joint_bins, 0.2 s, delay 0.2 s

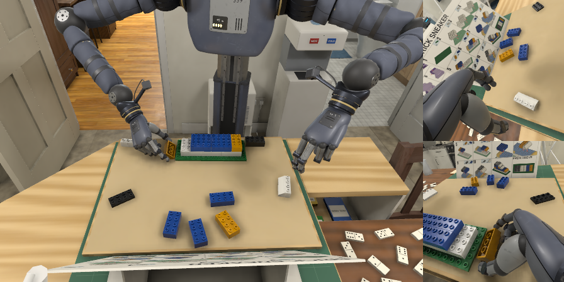R joints 54 66 -98 114 -146 7 -97, 418 -135 29, -15 67 -73, 98 22 0, 49, tips 15 3 124, 15 91 125, 6 44 74, -10 40 66, -22 39 60. L joints 61 72 -70 116 73 -50 10, 499 270 147, 1 0 -100, -83 56 -1, 71, tips 15 -4 124, 24 -90 125, 6 -90 125, -10 -40 66, -21 -39 60. Torso joints 792. Base. Camera 1032 123 618, -75 -14 -65, -20 98 2

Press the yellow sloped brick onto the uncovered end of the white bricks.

128 128 128 128 128 128 128 116 128 132 128 128 125 128 128 128 128 128 128 128 128 128 128 128 128 128 128 128 128 128 188 128 128 128 128 128 128 128 128 128 128 128 128 128 128 128 128 128 128 128
